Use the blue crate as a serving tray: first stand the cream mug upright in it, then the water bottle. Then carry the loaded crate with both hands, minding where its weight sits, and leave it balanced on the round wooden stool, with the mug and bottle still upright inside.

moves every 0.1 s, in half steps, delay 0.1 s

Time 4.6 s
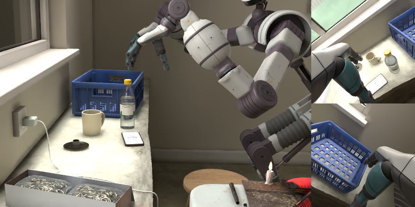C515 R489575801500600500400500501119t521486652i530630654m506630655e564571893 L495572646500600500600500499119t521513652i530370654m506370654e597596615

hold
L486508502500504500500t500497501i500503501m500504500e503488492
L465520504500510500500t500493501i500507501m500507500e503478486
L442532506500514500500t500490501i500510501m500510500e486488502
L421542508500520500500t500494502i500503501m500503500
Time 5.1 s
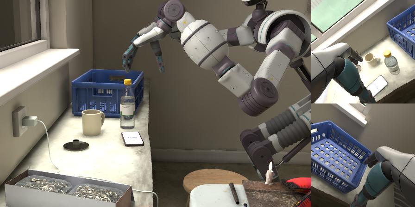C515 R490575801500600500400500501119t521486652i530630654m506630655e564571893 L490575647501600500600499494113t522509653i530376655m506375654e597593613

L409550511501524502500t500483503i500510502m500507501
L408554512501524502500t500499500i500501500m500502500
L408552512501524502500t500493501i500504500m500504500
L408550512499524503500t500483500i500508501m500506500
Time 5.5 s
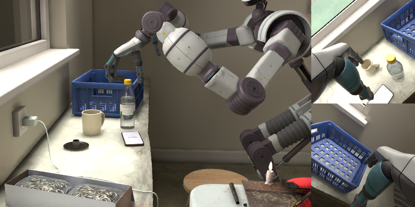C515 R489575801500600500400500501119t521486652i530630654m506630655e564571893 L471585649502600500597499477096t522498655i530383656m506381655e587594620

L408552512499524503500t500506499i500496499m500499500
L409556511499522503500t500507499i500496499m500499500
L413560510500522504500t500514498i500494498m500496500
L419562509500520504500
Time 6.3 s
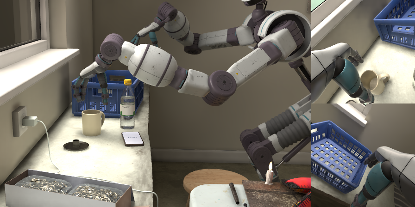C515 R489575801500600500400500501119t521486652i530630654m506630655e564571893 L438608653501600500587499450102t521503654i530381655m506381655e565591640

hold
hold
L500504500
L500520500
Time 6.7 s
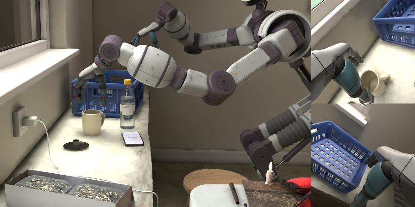C515 R489575801500600500400500501119t521486652i530630654m506630655e565571893 L438609653500600500586500449102t521503654i530381655m506381655e564591641

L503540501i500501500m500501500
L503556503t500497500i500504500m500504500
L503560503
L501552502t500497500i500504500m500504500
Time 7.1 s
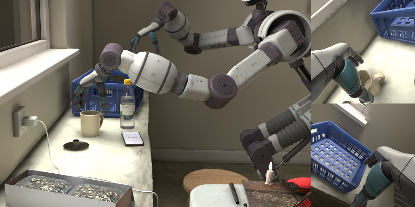C515 R489575801500600500400500501119t521486652i530630654m506630655e564571893 L438618654500600500586500449098t521502654i530384655m506383655e566595641

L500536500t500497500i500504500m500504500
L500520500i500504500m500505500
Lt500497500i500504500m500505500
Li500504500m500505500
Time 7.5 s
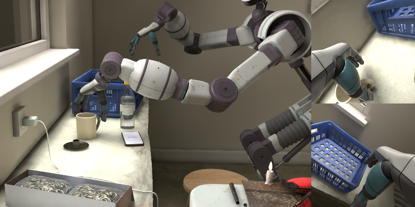C515 R489575801500600500400500501119t521486652i530630654m506630655e564571893 L438625654500600500586500449090t522498654i530388655m506388655e567598642

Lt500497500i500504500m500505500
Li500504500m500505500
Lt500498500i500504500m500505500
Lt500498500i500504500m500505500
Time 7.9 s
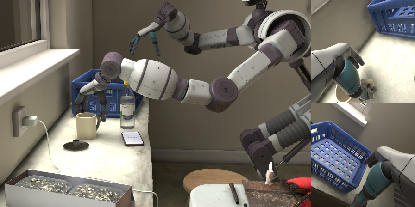C515 R489575801500600500400500501119t521486652i530630654m506630655e564571893 L438625654500600500586500449081t522495654i530393655m506394655e567598642

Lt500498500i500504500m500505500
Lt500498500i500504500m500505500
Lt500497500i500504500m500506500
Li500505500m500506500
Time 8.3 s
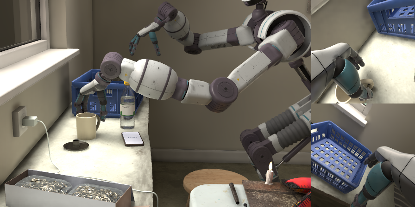C515 R489575801500600500400500501119t521486652i530630654m506630655e564571893 L438625654500600500586500449074t522493654i530398655m506400655e567598642

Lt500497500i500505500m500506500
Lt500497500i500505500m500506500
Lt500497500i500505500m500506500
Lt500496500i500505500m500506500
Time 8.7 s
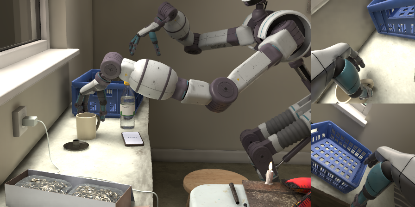C515 R489575801500600500400500501119t521486652i530630654m506630655e564571893 L438625654500600500586500449064t522490654i530404655m506408655e567598642

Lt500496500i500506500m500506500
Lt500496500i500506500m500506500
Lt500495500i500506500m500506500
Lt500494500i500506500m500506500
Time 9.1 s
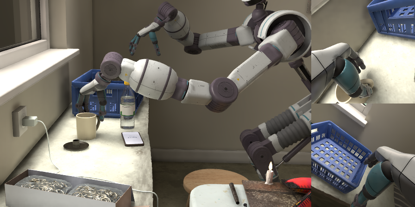C515 R489575801500600500400500501119t521486652i530630654m506630655e564571893 L438625654500600500586500449052t522485654i529411655m506415655e567598642

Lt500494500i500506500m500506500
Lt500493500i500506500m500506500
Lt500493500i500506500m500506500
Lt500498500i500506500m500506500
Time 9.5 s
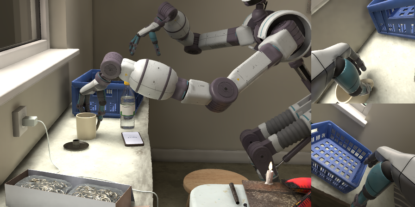C515 R489575801500600500400500501119t521486652i530630654m506630655e564571893 L438625654500600500586500449038t522478654i529418655m506423655e567598642

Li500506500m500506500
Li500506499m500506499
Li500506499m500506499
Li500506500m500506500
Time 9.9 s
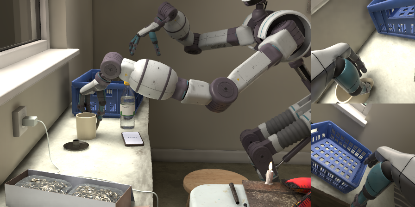C515 R489575801500600500400500501119t521486652i530630654m506630655e564571893 L438625654500600500586500449029t522477654i529426654m506430655e567598642

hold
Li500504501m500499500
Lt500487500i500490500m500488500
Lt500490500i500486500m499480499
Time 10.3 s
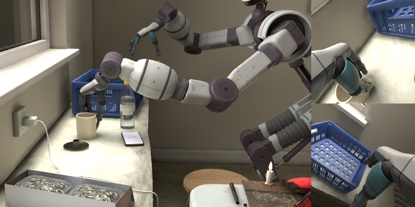C515 R489575801500600500400500501119t521486652i530630654m506630655e564571893 L438625654500600500586500449026t522477654i529431655m506432655e567598642

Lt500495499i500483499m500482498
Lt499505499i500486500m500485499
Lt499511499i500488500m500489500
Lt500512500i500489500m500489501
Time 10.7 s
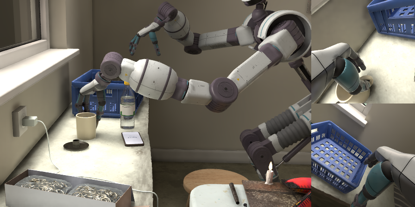C515 R489575801500600500400500501119t521486652i530630654m506630655e564571893 L438625654500600500586500449041t521472653i529412655m506411654e567598642

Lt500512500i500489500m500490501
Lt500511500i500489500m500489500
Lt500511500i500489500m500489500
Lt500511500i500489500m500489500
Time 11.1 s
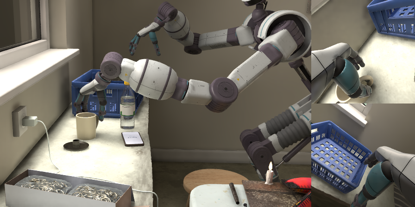C515 R489575801500600500400500501119t521486652i530630654m506630655e564571893 L438625654500600500586500449068t521486653i529398655m506398654e567598642

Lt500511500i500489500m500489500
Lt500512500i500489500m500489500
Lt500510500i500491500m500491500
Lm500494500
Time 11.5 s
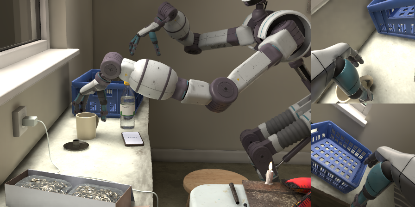C515 R489575801500600500400500501119t521486652i530630654m506630655e564571893 L438625654500600500586500449096t521500653i530384655m506384654e567598642

hold
hold
L499500498
L501500491
L501500487
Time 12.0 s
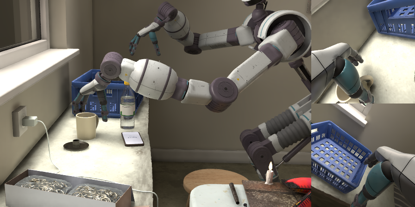C515 R489575801500600500400500501119t521486652i530630654m506630655e564571893 L438625653500600500586500449105t521505653i530380655m506380654e567598642

L501500482
L502500484
L501498487
L501500491
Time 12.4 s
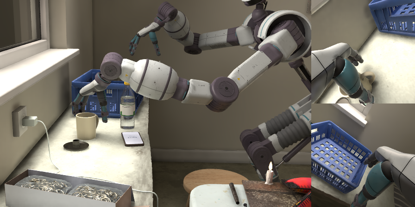C515 R489575801500600500400500501119t521486652i530630654m506630655e565571893 L439625650500600500586500449105t521505653i530380655m506380654e568597641

L500500494
hold
hold
L499500498i500499500
L492500486t500496500i500503500m500504500
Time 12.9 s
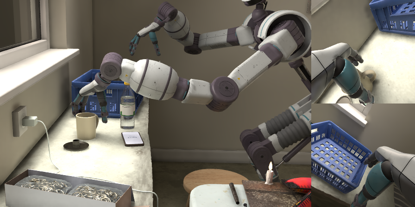C515 R489575801500600500400500501119t521486652i530630654m506630655e564571893 L439625649500600500586500449105t521505653i530380655m506380654e568597640

L485500474t500495500i500504500m500505500
L483500470t500495500m500505500
L486500476t500495500i500504500m500505500
L493500488t500495500i500504500m500505500
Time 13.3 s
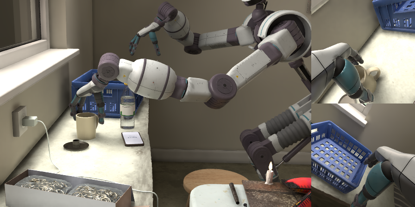C515 R489575801500600500400500501119t521486652i530630654m506630655e564571893 L436625644500600500586500449096t521500653i530384655m506384654e565594641

L498500496t500495500m500505500
Lt500495500i500504500m500505500
Lt500496500i500504500m500505500
Lt500496500m500505500
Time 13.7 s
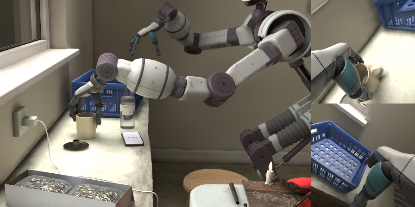C515 R489575801500600500400500501119t521486652i530630654m506630655e564571893 L435625642500600500586500449085t521494653i529388655m506390654e564593641

Lt500496500i500504500m500505500
Lt500496500i500504500m500505500
Lt500496500i500504500m499500500
Lt500501500i500504500m500499500
Lt500501500i500504500
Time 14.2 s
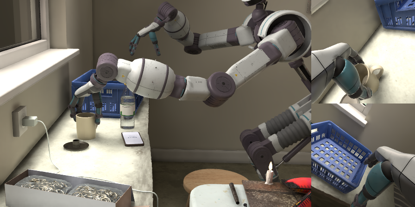C515 R489575801500600500400500501119t521486652i530630654m506630655e564571893 L435625642500600500586500449075t521490653i529394655m506395655e564593641

Li500504500
Li500504500
Li500505500
Lt500495500i500502500m500502500
Lt501488500i500506500m500504500
Lt501481499i500510499m500506499
L500496500t501481499i500511499m500506499
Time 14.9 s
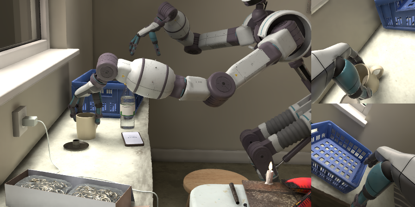C515 R489575801500600500400500501119t521486652i530630654m506630655e564571893 L435625642500600500586500449071t521489653i529399655m506395655e564593641

L500474504t501480498i500513498m500508499
L500446511i500513498
L503422529
L506410547t500480498
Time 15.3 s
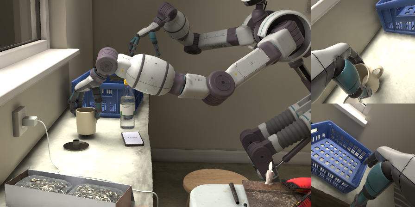C515 R489575801500600500400500501119t521486652i530630654m506630655e564571893 L435618644500600500586500449070t522488653i530400654m506396654e563591641

L505408560
L504410563
L506414567
L508414566
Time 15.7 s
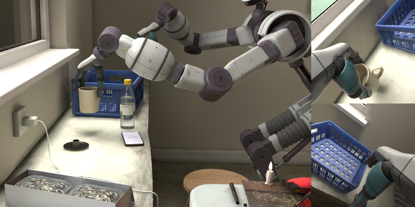C515 R489575801500600500400500501119t521486652i530630654m506630655e564571893 L436598657500600500586500450070t521488653i530400654m506396655e561587642

L507416571
L507422575
L508430583e477478522
L509440589e478482524
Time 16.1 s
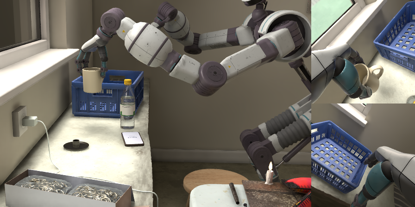C515 R489575801500600500400500501119t521486652i530630654m506630655e564570893 L438581673500600500586500450070t521488653i530400654m506396655e556583646

L510454598
L509466602
L510478604
L511486606
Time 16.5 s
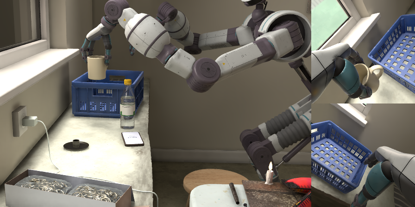C515 R489575801500600500400500501119t521486652i530630654m506630655e564571893 L440572695500600500586500450070t521488653i530400654m506396655e551580653

L512494608
L510498608
L509504607
L511510606
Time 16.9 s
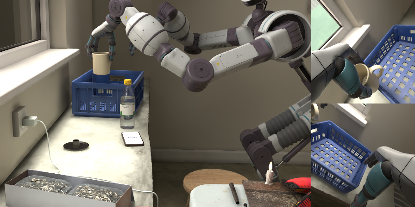C515 R489575801500600500400500501119t521486652i530630654m506630655e564571893 L442571718500600500586500450070t521488653i530400654m506396655e546582663

L510528599
L509548589
L507572569
L505588550
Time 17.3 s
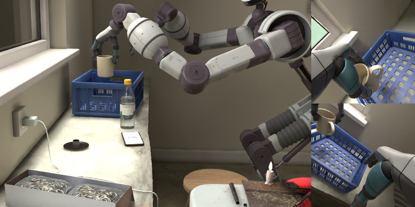C515 R489575801500600500400500501119t521486652i530630654m506630655e564571893 L444580739500600500586500449070t521488653i530400654m506396655e544587673

L504600524
L502598510e529550492
L501582502
L501558502
